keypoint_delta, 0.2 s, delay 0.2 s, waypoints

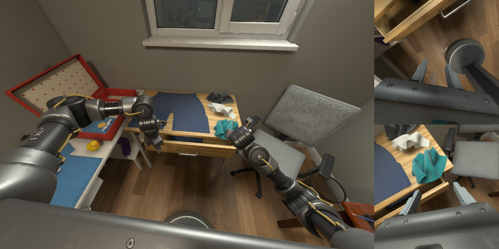R 265 557 406, 26 76 59, 91 0 -41, 80. L -168 609 365, 0 100 0, 66 0 -75, 44. Base. Head 7 49. Camera 886, 0 75 66, 100 0 0

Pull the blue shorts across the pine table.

R500502503501500500501499501 L500502503500499500501499500 B537500501
